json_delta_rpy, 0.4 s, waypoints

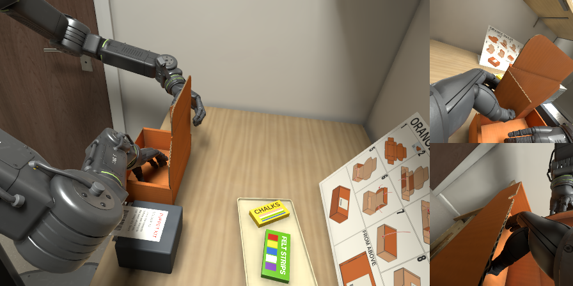R 397 47 863, 36 -10 -93, 35 94 3, 81, tips 12 -9 102, 17 85 105, 3 90 105, -10 90 102, -23 88 86. L 496 128 995, -32 -87 -38, -94 35 0, 47, tips 13 -8 104, 17 -68 105, 4 -68 105, -10 -69 102, -23 -70 92. Base. Camera 394 -565 1442, 21 77 -60, 97 -21 7

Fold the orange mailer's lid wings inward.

{"right": {"position": {"x": 0.3, "y": -2.2, "z": -8.6}, "rotation": {"roll": -1.0, "pitch": 0.4, "yaw": -0.1}, "grip": 0.85, "thumb": {"thumb_x": 4.5, "thumb_y": 3.4, "thumb_z": 0.8}, "index": {"index_x": 3.8, "index_y": -9.9, "index_z": 2.0}, "middle": {"middle_x": 0.1, "middle_y": -0.1, "middle_z": -0.1}, "ring": {"ring_x": 0.1, "ring_y": -0.5, "ring_z": 0.1}, "little": {"little_x": 0.1, "little_y": 0.2, "little_z": 0.1}}, "left": {"position": {"x": 2.9, "y": -7.1, "z": -0.7}, "rotation": {"roll": 0.0, "pitch": 0.1, "yaw": 0.1}, "grip": 0.51, "thumb": {"thumb_x": 0.0, "thumb_y": 1.0, "thumb_z": 0.0}, "index": {"index_x": 0.0, "index_y": 7.5, "index_z": 0.0}, "middle": {"middle_x": 0.0, "middle_y": 8.4, "middle_z": 0.0}, "ring": {"ring_x": 0.0, "ring_y": 8.5, "ring_z": 0.0}, "little": {"little_x": 0.1, "little_y": 8.7, "little_z": 0.0}}, "base": {"forward": 0.1, "left": -0.1, "turn_left": 0.0}}
